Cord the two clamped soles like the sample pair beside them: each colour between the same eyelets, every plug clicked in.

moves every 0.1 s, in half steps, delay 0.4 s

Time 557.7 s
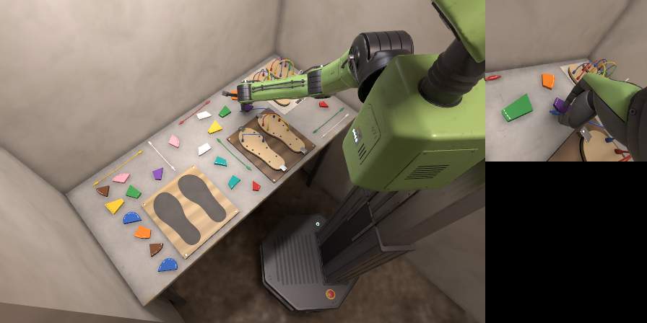C560 R510765470491600500528503596009t515530624i516563625m506544575r490540566e571684426

R504530506497500503500t500505499i500496499m500500498r500500499
R503526503t499499500i499502500m500500501r500500501
R500518500497500501500t500504499i500497499m500500499r500500499
R501510498t500496501i500502501m500500501r500500501
Rt500496501
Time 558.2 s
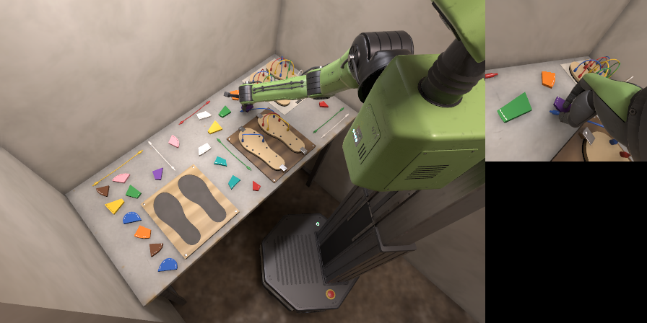C560 R511770472489599498528505596003t515534624i516561624m506544573r490541565e569684425

R500502500i499503502
R500504500t500504500i500499501
Rt500505500i500498501
Ri500496500
Rt500504500i500496500
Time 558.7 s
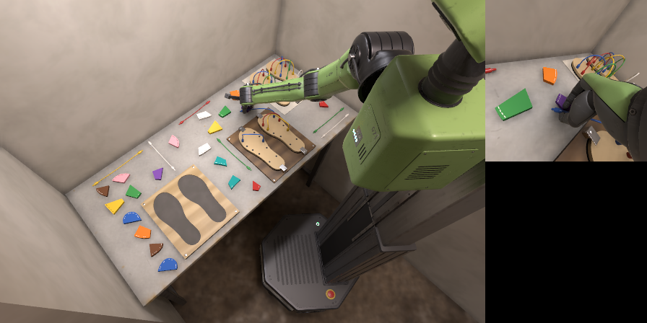C560 R511773472489599497528506596005t515532624i516560625m506544574r490540566e568685424

Rt500504500i501495500
R501502498i501495500
Rt500504500i501495500
Rt500505500i501494499
Rt500507499i500499499
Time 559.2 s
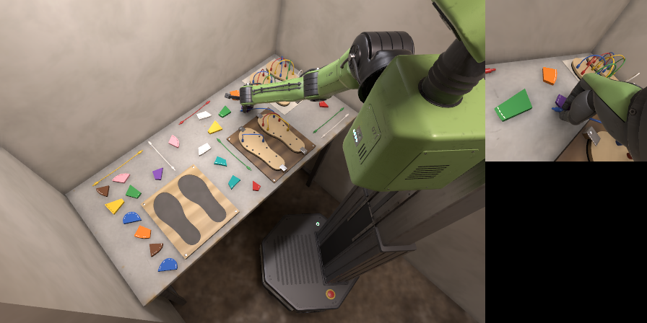C560 R511773472489599497528506596000t515538624i516556626m506544574r490540566e568685424

Rt500508499
Rt500505498i500494498
Rt500510497i501490497m500500499r500500499
Rt501511496i502488496m500500497r500500497
hold
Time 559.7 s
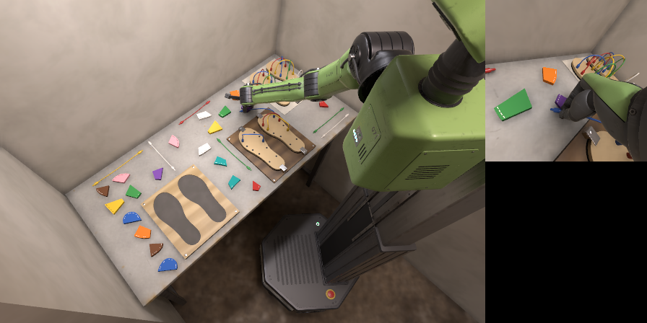C560 R511773472489599497528506596000t515539626i517554626m506544574r490540566e568685424

Rm500500497r500500497
Rm500500497r500500497
Rm500500497
Rm500500497r500501498
Rr500501498
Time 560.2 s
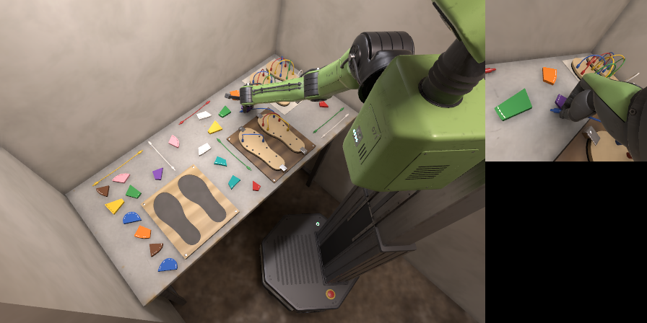C560 R511773472489599497528506596000t515539625i516554626m506544571r490540563e568685424

R498500499500498500500
R497494501501492498500m500500499
R495486502503484495500
R492476503503474493500m500500499
R490470502504466491500t500508497i501491497
R490470502506464492500m500500501
